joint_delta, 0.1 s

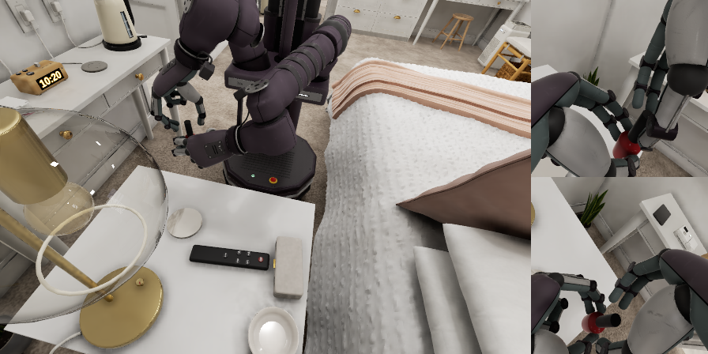R joints -25 50 -9 66 -41 80 99, 701 -134 939, -15 11 -98, 34 -93 -15, 45, tips 15 12 140, 24 71 140, 6 72 141, -9 32 70, -22 32 62. L joints -7 75 20 31 25 68 -18, 704 -131 888, -56 -62 -55, -75 66 2, 22, tips 14 -20 139, 25 -58 141, 5 -58 141, -9 -36 58, -23 -36 51. Torso joints 428. Camera 1145 123 1298, -67 -8 -74, -21 97 8

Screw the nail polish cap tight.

R499488500496498508484501t500500500i500500501m500500500r500500500l500500500 L500500500500500500500485t503472492i496516493m500513494r500500500l500500500
